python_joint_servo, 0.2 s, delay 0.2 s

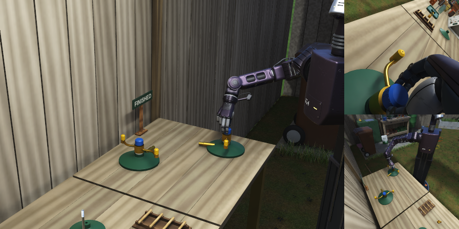R joints -44 64 27 103 103 -60 -71, 294 -386 98, 0 0 -100, 54 84 0, 27, tips 12 21 104, 20 61 105, 6 60 104, -8 34 52, -18 33 48. Torso joints 787. Base. Camera 780 1235 849, -14 -91 -38, -99 13 3
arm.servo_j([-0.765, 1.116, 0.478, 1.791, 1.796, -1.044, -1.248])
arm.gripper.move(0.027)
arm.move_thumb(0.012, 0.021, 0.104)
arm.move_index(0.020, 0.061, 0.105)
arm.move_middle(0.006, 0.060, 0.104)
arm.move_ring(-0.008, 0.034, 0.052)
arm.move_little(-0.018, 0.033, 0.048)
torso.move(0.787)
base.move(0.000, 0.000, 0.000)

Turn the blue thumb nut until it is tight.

arm.servo_j([-0.746, 0.715, 0.589, 2.155, 0.895, -0.988, -0.008])
arm.gripper.move(0.012)
arm.move_thumb(0.015, 0.035, 0.101)
arm.move_index(0.019, 0.054, 0.104)
arm.move_middle(0.005, 0.053, 0.103)
arm.move_ring(-0.008, 0.033, 0.049)
arm.move_little(-0.017, 0.034, 0.045)
torso.move(0.789)
